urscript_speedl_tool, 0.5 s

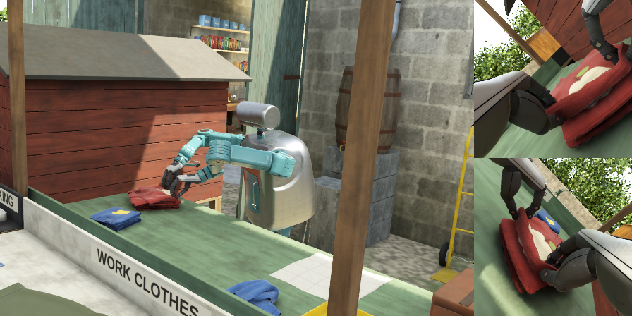R -300 654 2313, -17 95 -28, -48 -33 -82, 2, tips 20 40 123, 23 57 125, 4 57 125. L -247 653 2178, -44 89 -14, 85 46 27, 4, tips 13 -39 123, 20 -57 125, 4 -58 126. Base. Camera 718, 1 20 98, 100 -6 0

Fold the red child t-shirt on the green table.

speedl(in_tool([0.008, -0.012, 0.003, 0.00, 0.00, 0.00]), a=5) # right
rq_move(255) # right
set_thumb([0.000, 0.000, 0.000]) # right
set_index([0.000, 0.000, 0.000]) # right
set_middle([0.000, 0.000, 0.000]) # right
speedl(in_tool([-0.001, 0.016, 0.000, 0.00, 0.00, 0.00]), a=5) # left
rq_move(255) # left
set_thumb([0.000, 0.000, 0.000]) # left
set_index([0.000, 0.000, 0.000]) # left
set_middle([0.000, 0.000, 0.000]) # left
set_base([0.000, 0.000, 0.000])
